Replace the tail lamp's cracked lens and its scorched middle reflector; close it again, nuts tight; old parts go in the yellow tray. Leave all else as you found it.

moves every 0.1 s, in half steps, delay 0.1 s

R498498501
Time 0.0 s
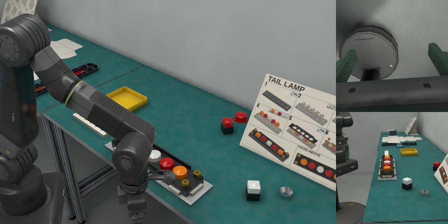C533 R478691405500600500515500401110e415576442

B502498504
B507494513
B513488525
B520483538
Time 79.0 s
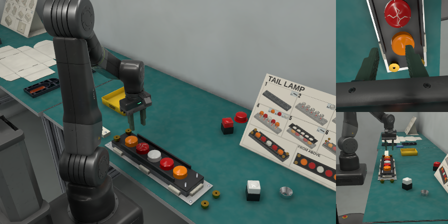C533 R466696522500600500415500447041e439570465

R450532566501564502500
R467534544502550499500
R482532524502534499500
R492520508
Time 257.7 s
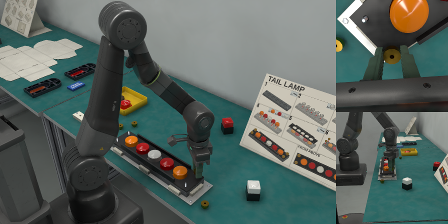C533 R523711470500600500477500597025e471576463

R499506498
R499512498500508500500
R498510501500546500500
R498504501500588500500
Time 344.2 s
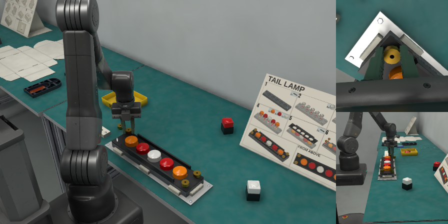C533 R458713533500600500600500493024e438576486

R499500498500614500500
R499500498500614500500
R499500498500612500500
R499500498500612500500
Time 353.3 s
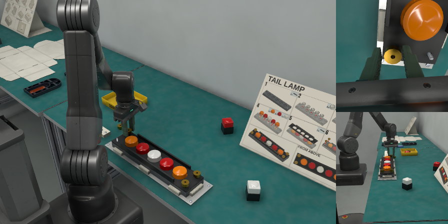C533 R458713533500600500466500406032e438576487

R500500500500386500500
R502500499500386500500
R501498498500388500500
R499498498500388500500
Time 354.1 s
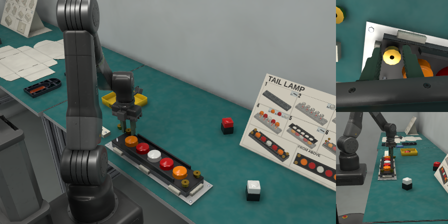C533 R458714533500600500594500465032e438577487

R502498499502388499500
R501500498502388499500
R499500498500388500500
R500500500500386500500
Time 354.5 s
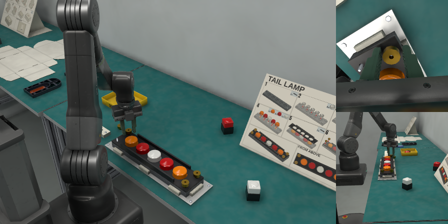C533 R458714533500600500589500546032e438577487

R500498500500386500500
R501498498500388500500
R501498498502388499500
R499500498502388499500
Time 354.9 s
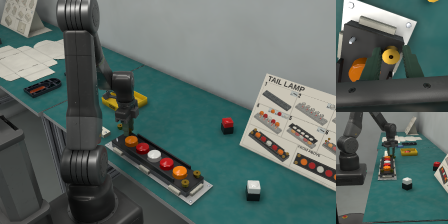C533 R458713533500600500525500597032e439577487

R499500498500388500500
R499500498500388500500
R501500498500396500500
R501498498500434500500
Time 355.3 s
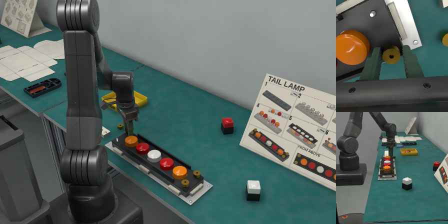C533 R458714533500600500445500584032e438577487

R500498500500474500500
hold
R499500498502500499468
hold
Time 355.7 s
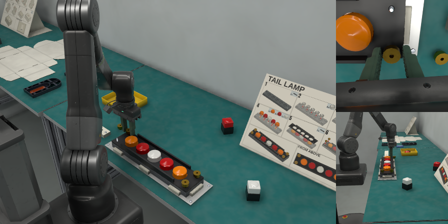C533 R458714533500600500423500563032e438577487

R501500498500502500500
hold
R500498500
hold
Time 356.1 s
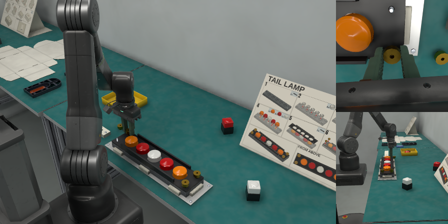C533 R458714533500600500423500564025e438577487

hold
hold
R500498500500546500500
R500498500500592500500
R500498500500612500500
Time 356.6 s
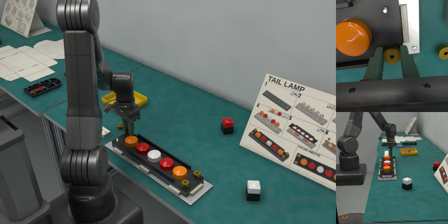C533 R458714533500600500439500580025e438577487

R500498500500614500500
R500498500500614500500
R500498500500612500500
R500498500500612500500
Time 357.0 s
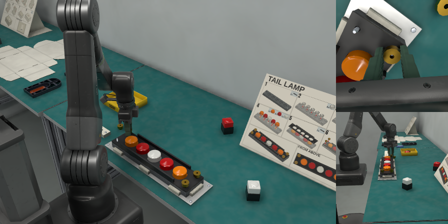C533 R458714533500600500518500598025e438577487

R500498500500614500500
R500498500500614500500
R500498500500614500500
R500498500500614500500
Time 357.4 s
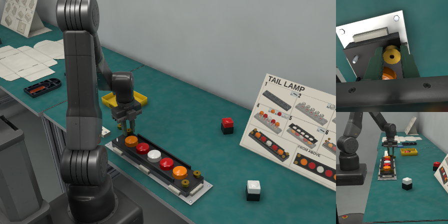C533 R458714533500600500590500544025e438577487

R500498500500614500500
R501498502501612502500
R501498502501612502500
R501498502500612500500
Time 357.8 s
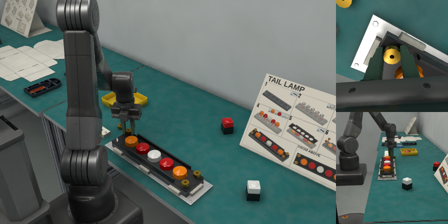C533 R458714533500600500593500462024e439577487

R501498498500612500500
R499498498500612500500
R499500498500614500500
R499500498500614500500
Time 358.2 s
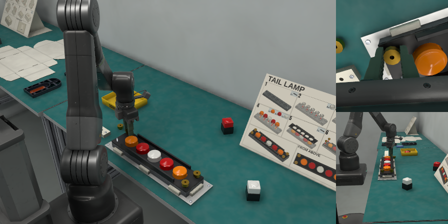C533 R458714533500600500544500410024e439577487

R500500500500612500500
R500500500500612500500
R500498500500612500500
R500498500500612500500
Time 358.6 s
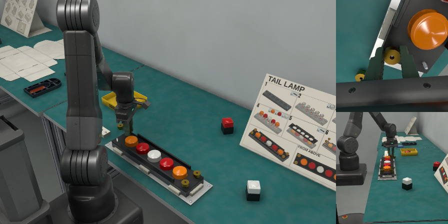C533 R458714533500600500453500411024e438577487

R500500500500614500500
R500500500500614500500
R501500502500604500510
R501500502500566500509
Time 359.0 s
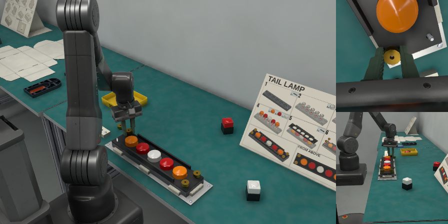C533 R458714533500600500404500473024e438577487

hold
hold
R499498498500492500500
R499498498500454500500
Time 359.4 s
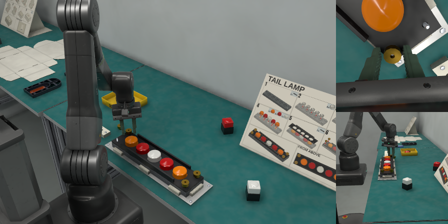C533 R458714533500600500401500483033e438577487

R499498498500412500500
R501500498500392500500
R501500498500388500500
R499500498500388500500
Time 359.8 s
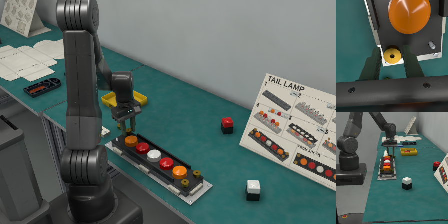C533 R458714533500600500431500428033e438577487

R500498500500388500500
R499498498500388500500
R501500498500388500500
R499500498500386500500
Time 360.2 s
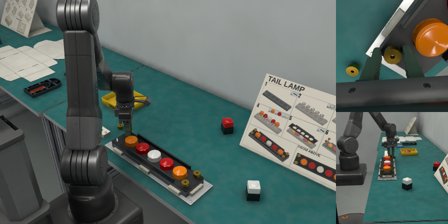C533 R458714533500600500507500400033e438577487

R500500500500386500500
R500498500500388500500
R501498498500388500500
R501498498500388500500
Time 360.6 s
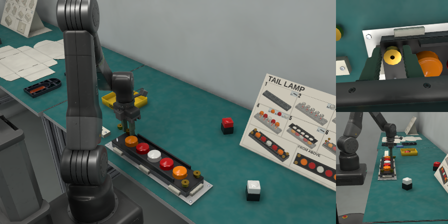C533 R458714533500600500579500438033e438577487

R499500498500388500500
R500500500500388500500
R499500498500388500500
R501500498500388500500
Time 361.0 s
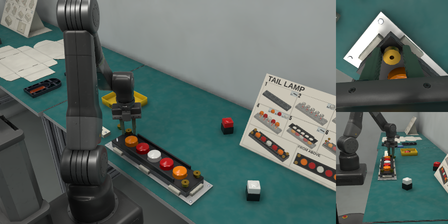C533 R458714533500600500599500517033e439577487

R501498498500386500500
R500498500502386499500
R499500498502388499500
R499500498500388500500
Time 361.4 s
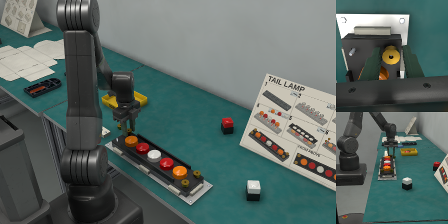C533 R458714533500600500553500585033e439577487

R500498500500388500500
R500498500500388500500
R501500498502388499500
R501500498502388499500
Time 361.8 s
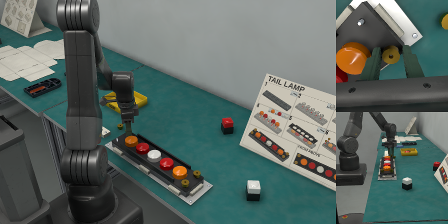C533 R458714533500600500473500596033e438577487

R501498498500396500500
R499498498500434500500
R499500498500474500500
hold
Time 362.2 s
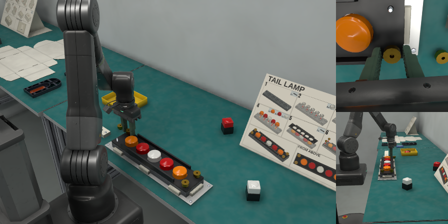C533 R458714533500600500423500564033e438577487

R500500500500500500468
hold
hold
hold
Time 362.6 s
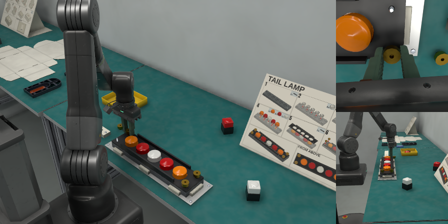C533 R458714533500600500423500563024e438577488

hold
hold
R499498498500546500500
R499498498500590500500
R499498498500606500500
